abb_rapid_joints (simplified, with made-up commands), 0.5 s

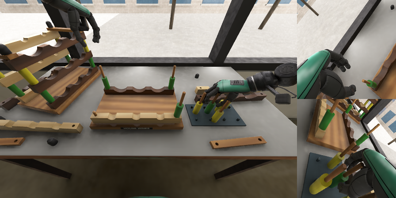R joints 105 81 -97 100 129 -53 -61, 524 -295 837, 8 16 -98, 43 89 18, 34, tips 15 22 124, 24 71 125, 6 71 126, -10 40 66, -22 39 59. L joints 116 48 -72 80 88 -80 7, 639 222 1058, 0 0 -100, -90 44 0, 40, tips 15 -19 124, 23 -74 125, 6 -75 126, -10 -41 66, -22 -39 59. Torso joints 147. Base. Head 0 30. Camera 201 0 1186, 70 0 -71, 0 -100 0
T_ROB_R: MoveAbsJ [105.1,80.5,-97.4,99.6,129.4,-53.1,-61.2], v10, fine, tool0;
T_ROB_R: g_MoveTo 33.8;
T_ROB_R: Set_thumb [15.0,22.5,124.3];
T_ROB_R: Set_index [23.6,71.2,125.2];
T_ROB_R: Set_middle [6.3,71.4,125.6];
T_ROB_R: Set_ring [-9.9,40.3,65.9];
T_ROB_R: Set_little [-21.7,39.0,59.4];
T_ROB_L: MoveAbsJ [115.7,48.1,-72.0,80.3,88.0,-80.1,7.2], v10, fine, tool0;
T_ROB_L: g_MoveTo 40.3;
T_ROB_L: Set_thumb [15.3,-19.1,124.3];
T_ROB_L: Set_index [23.5,-74.2,125.2];
T_ROB_L: Set_middle [6.4,-74.7,125.6];
T_ROB_L: Set_ring [-9.7,-40.6,65.9];
T_ROB_L: Set_little [-21.6,-39.1,59.3];
Set_torso [147.4];
Set_base [0.0,0.0,0.0];
Set_head [-0.2,30.5];

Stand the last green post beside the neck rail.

T_ROB_R: MoveAbsJ [104.2,80.4,-97.6,99.6,129.6,-52.2,-62.2], v20, fine, tool0;
T_ROB_R: g_MoveTo 30.3;
T_ROB_R: Set_thumb [15.0,25.4,124.3];
T_ROB_R: Set_index [23.6,69.3,125.2];
T_ROB_R: Set_middle [6.3,68.4,125.6];
T_ROB_R: Set_ring [-9.9,40.3,65.8];
T_ROB_R: Set_little [-21.4,39.1,59.4];
T_ROB_L: g_MoveTo 39.9;
T_ROB_L: Set_thumb [15.2,-19.1,124.3];
T_ROB_L: Set_index [23.4,-74.0,125.2];
T_ROB_L: Set_ring [-9.7,-40.8,66.1];
T_ROB_L: Set_little [-21.4,-39.5,58.9];
Set_base [0.0,-0.1,0.0];
Set_head [-0.2,30.4];
